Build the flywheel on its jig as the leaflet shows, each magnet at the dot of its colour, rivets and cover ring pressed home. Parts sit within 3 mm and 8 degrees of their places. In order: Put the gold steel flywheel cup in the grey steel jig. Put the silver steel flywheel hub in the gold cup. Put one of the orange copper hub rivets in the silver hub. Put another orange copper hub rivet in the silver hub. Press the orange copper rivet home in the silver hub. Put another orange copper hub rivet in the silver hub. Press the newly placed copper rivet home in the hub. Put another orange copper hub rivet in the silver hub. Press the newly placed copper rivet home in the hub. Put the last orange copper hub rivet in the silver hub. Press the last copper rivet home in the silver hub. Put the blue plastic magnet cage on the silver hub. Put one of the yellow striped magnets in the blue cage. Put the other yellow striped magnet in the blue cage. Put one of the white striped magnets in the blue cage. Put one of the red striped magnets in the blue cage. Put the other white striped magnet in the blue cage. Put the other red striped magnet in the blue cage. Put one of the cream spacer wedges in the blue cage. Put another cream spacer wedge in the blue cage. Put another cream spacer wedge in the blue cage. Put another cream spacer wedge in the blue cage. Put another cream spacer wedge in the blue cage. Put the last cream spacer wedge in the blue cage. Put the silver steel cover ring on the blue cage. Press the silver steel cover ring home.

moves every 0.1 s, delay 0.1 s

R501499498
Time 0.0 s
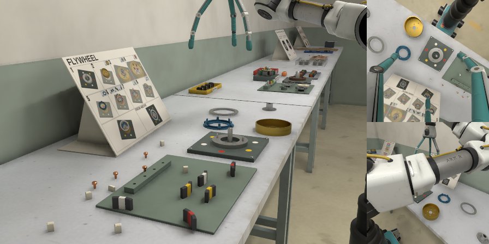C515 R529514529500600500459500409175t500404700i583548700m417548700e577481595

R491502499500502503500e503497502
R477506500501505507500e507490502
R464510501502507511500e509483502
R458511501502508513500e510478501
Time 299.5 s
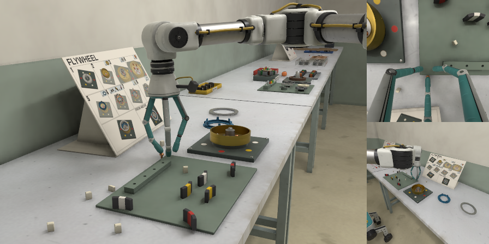C515 R490579490505600498419503441030t500479700i518511699m482510699e576500509

R501500499m497501501
R501499499
hold
Rm497501501
hold
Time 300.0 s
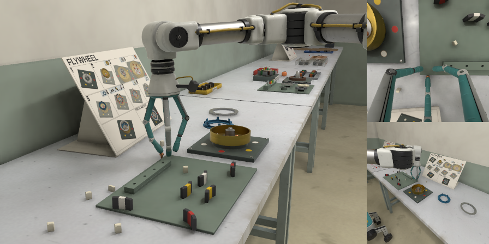C515 R490579490505600498419503441030t500479700i518511699m481511700e576500509

hold
hold
Rm498501500
hold
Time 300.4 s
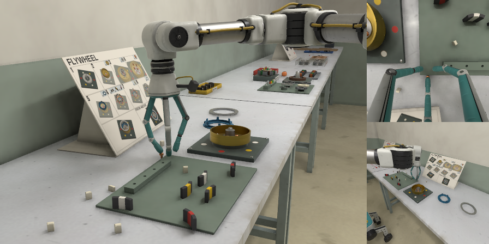C515 R490579490506600498419503441031t500479700i518511699m481511700e576500509

Rm499500500
R500499498
R500498498
R500497498m500499500
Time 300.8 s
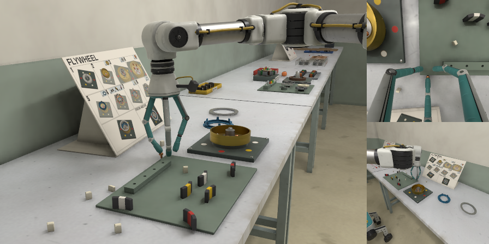C515 R490579490506600498419503441031t500479700i518511699m480512700e576500509

R500496498
Rm501500500
Rm502500500
R501498499
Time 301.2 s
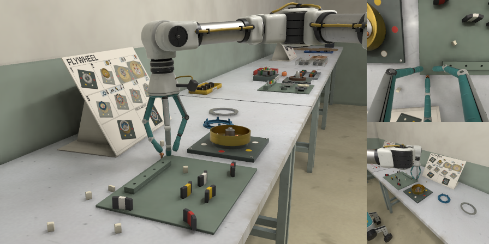C515 R490579489506600498419503441031t500479700i518511699m480511700e576500509

hold
hold
hold
R496498501502500505500
R492498503505500510500
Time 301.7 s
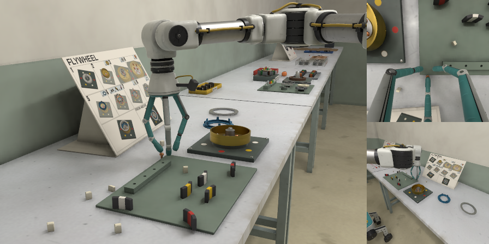C515 R490578490506600498419503441030t500479700i518511699m482511700e576500509

R490502504506500514500
R490506503507500515500
R493508502505500511500e513505505
R496507501
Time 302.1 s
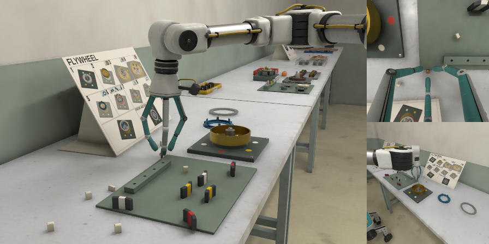C515 R486579491493600504419496441030t500479700i518511699m482511700e581501511

R498504500
R499503500
hold
hold
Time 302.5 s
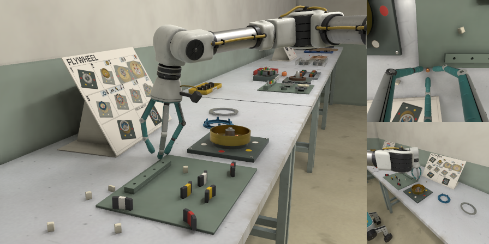C515 R484581492487599506420494441030t500479700i518511699m482511700e582502511

hold
Rt500504500i496498500m496502500
Rm495503500
Rt500504500i496498500m495503500
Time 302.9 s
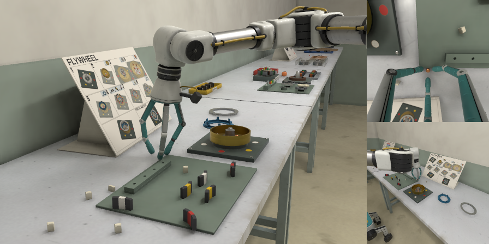C515 R484582492487599506420494441030t500480700i518511699m481511700e582502511

Rt500503500i498498500m494503500
Rm494503500
Rt500501500m494503500
Rm494503500
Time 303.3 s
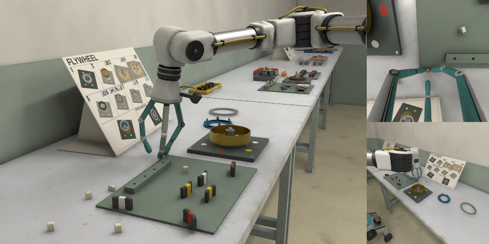C515 R484582492488599506420494441029t500485700i514508699m473515700e582502511

Rm494504500
Rm494504500
Rm494504500
Rm494503500
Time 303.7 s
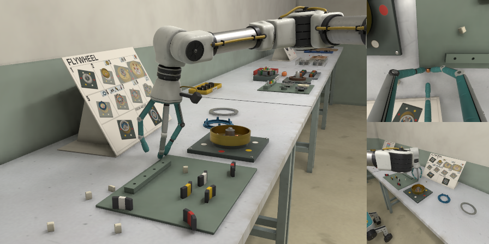C515 R484582492487599506420494441034t500485700i514508699m466520700e582502511

Rm495503500
hold
hold
R500498498
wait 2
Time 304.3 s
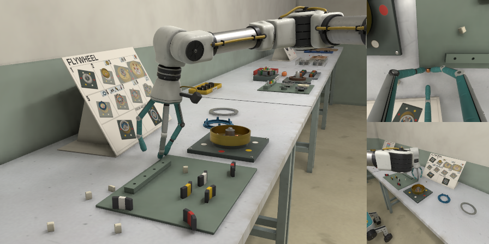C515 R484582492487599506420494441039t500485700i514508699m459524700e582502511

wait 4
Rt500502501i498499501
hold
Rt500503500i498499500
Rt500503499i497499499
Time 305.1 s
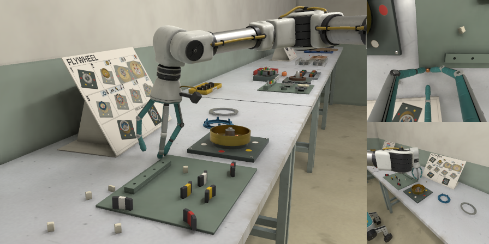C515 R484582492487599506420494441038t500486700i513507700m459524700e582502511

Rt500503499
Rt500503499i497498500
Rt500503499
Ri498496499
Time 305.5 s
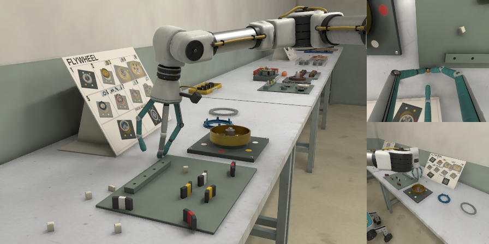C515 R484582492487599506420494441035t500488700i511507700m459524700e582502511

hold
hold
R500497499
R500495499
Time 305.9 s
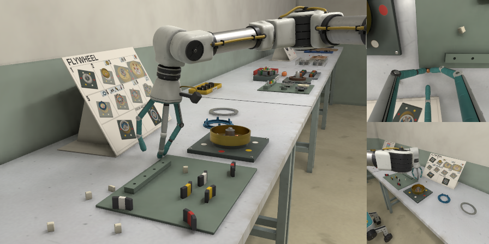C515 R484582492487599506420494441035t500489700i511507700m459524700e582502511

R500493499
R500493499
R500493499
R500493499500499500500
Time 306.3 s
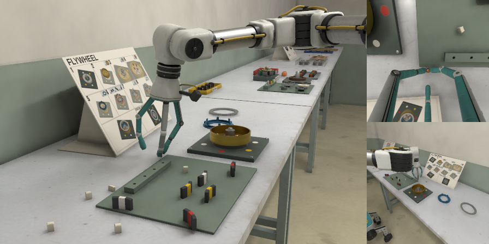C515 R484581492487599506420494441035t500489700i511507700m459524700e582502511

R502488500500495500500
R505482502500491500500
R508478503500487500500
R509477504500485500500
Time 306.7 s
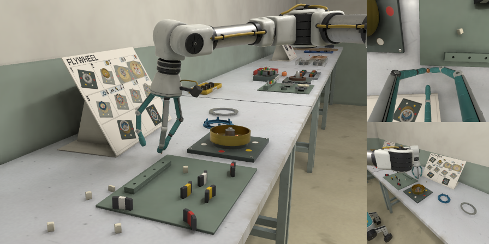C515 R484578492487599506421494439035t500489700i511507700m459524700e583500512

R511480505500483500500
R513484506500481500500
R515487507499480500500
R515488508499480499500
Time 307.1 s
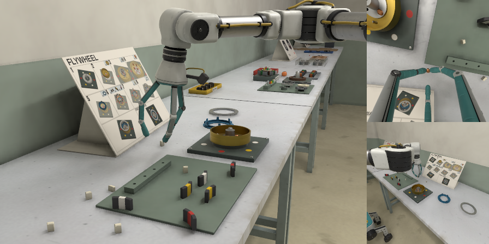C515 R487571494486599503436493424035t500489700i511507700m459524700e587498513

R515489508499479499500
R514489508500479499500e515495504
R515489507500479500500
R515488507500480500500
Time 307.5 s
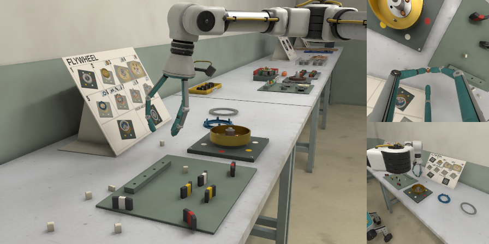C515 R492567497487599498456493410035t500489700i511507700m459524700e593497515

R515488507499480500500
R515489507499479499500
R516492509500478499500
R518495510500478499500
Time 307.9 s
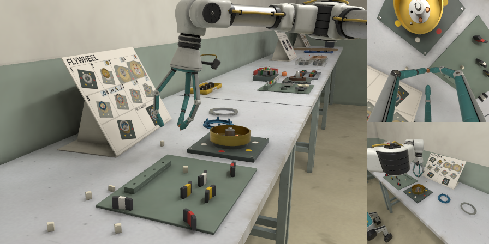C515 R497564500487599495479492403035t500489700i511507700m459524700e598496516

R521498511500478500500
R522499511500478500500
R521499511500477500500e517500502
R521498511500477499500
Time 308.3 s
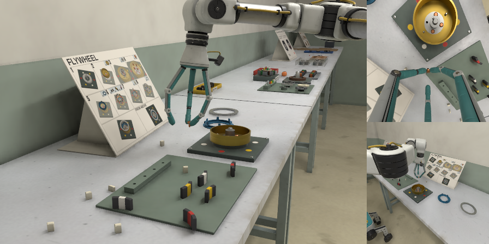C515 R503563503489599492501492400035t500489700i511507700m459524700e604497517

R521498511500477499500
R521499510500478499500
R520499511500478499500
R521499511500477499500
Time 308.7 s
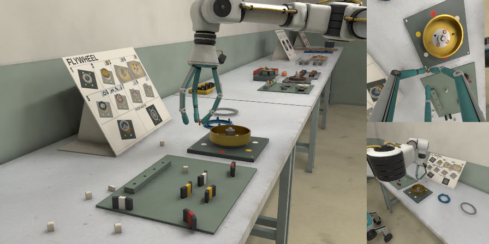C515 R511563508493599489531492405035t500489700i511507700m459524700e608497517

R521498511500477499500
R521498510500477500500
R521498510500478500500
R520499510500477500500e512499500
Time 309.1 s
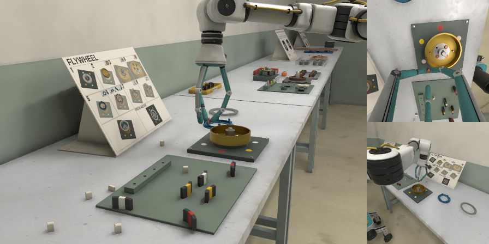C515 R518563512497599487555491417035t500489700i511507700m459524700e613497518

R521499511500477499500
R521498511501477499500
R521498511501478499500
R519498510500479499500
